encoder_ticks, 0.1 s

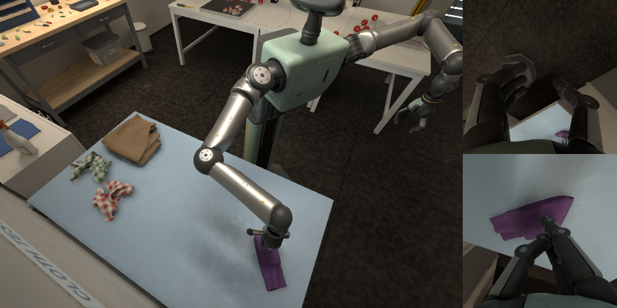R joints 57 60 -65 90 -84 -20 -34, 517 -411 898, 6 -4 -100, -86 51 -7, 0, tips 0 21 138, 23 9 155, 0 30 157, -23 9 156. L joints 146 73 -143 121 -84 12 -62, 406 420 1080, 0 0 -100, 97 -23 0, 43, tips 0 31 145, 23 -30 146, 0 -30 147, -23 -30 147. Torso joints 816. Base. Camera 649 -659 1824, -53 29 -80, 48 88 0
2697,2730,1312,3074,1096,1825,1659,0,0,21,138,23,9,155,0,30,157,-23,9,156,3704,2883,417,3423,1097,2184,1344,43,0,31,145,23,-30,146,0,-30,147,-23,-30,147,816,0,0,2048

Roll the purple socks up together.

2754,2745,1260,3095,1091,1854,1681,0,0,30,130,23,9,155,0,18,156,-23,9,156,3709,2882,423,3423,1089,2191,1344,44,0,31,145,23,-30,146,0,-30,146,-23,-29,146,799,0,0,2048
